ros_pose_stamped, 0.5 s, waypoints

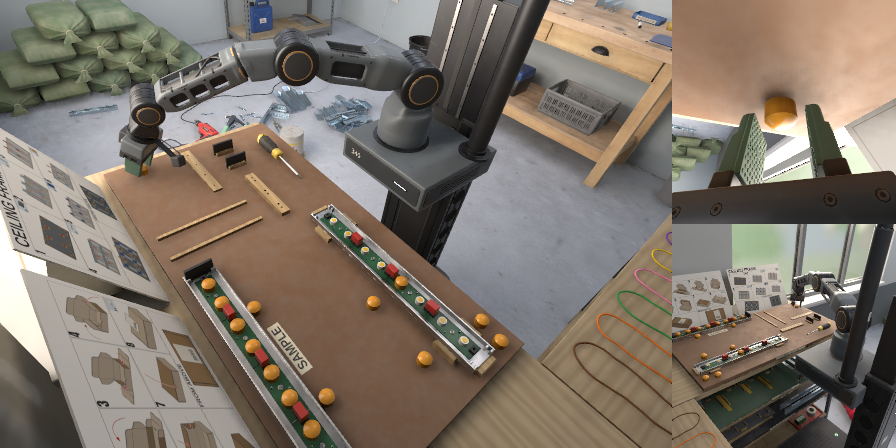R 679 -319 43, 24 -28 -93, 77 64 0, 38. Base. Camera 850 581 680, -50 -50 -71, -77 64 9
pose: {position: {x: 0.6785, y: -0.3192, z: 0.0432}, orientation: {x: 0.417, y: 0.889, z: -0.079, w: 0.171}}
gripper: {position: 0.0376}
base: {forward: 0.0000, left: 0.0000, turn_left: 0.000}

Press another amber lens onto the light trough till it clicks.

pose: {position: {x: 0.6787, y: -0.3192, z: 0.0403}, orientation: {x: 0.416, y: 0.889, z: -0.084, w: 0.171}}
gripper: {position: 0.0000}
